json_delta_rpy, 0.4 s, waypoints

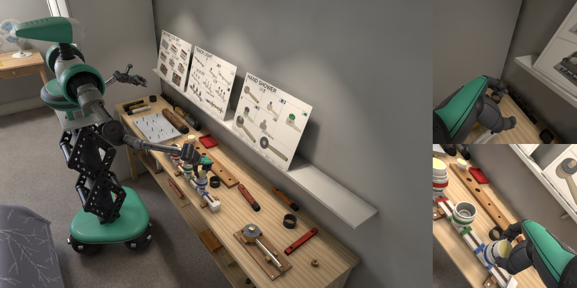R 369 -672 149, 0 0 -100, 94 33 0, 34, tips 14 22 124, 24 70 125, 4 73 125, -10 43 56, -22 42 51. L 499 342 213, 72 -28 -64, -36 -93 -1, 52, tips 15 -13 124, 24 -81 125, 6 -80 125, -10 -41 66, -21 -39 60. Base. Camera -176 -1620 1096, 45 68 -58, 83 -55 1

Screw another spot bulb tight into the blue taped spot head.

{"right": {"position": {"x": 0.6, "y": 0.3, "z": 0.6}, "rotation": {"roll": 0.1, "pitch": 0.0, "yaw": -18.1}, "grip": 0.21, "thumb": {"thumb_x": 4.1, "thumb_y": 41.8, "thumb_z": -17.3}, "index": {"index_x": -3.2, "index_y": -19.9, "index_z": -5.7}, "middle": {"middle_x": 2.0, "middle_y": -21.0, "middle_z": -8.0}, "ring": {"ring_x": 0.3, "ring_y": -0.6, "ring_z": 0.0}, "little": {"little_x": 0.7, "little_y": -0.9, "little_z": -0.3}}, "left": {"position": {"x": 0.2, "y": 0.3, "z": 0.0}, "grip": 0.55, "thumb": {"thumb_x": -0.2, "thumb_y": 0.0, "thumb_z": 0.0}, "index": {"index_x": 0.4, "index_y": -0.5, "index_z": 0.0}, "middle": {"middle_x": -0.4, "middle_y": -0.5, "middle_z": 0.0}, "ring": {"ring_x": 0.0, "ring_y": 0.0, "ring_z": -0.2}, "little": {"little_x": 0.2, "little_y": 0.0, "little_z": 0.1}}, "base": {"forward": 0.1, "left": 0.5, "turn_left": 0.0}}
